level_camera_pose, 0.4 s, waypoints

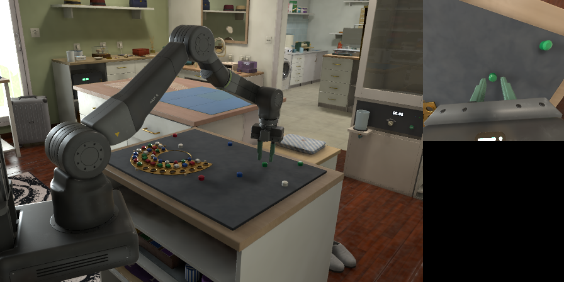R 210 487 1213, 0 100 0, 92 0 -39, 33. Base. Camera 533, 1 33 94, 100 -2 0
R552622553500600500592500461033 B500500500

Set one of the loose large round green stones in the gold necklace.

R552626554
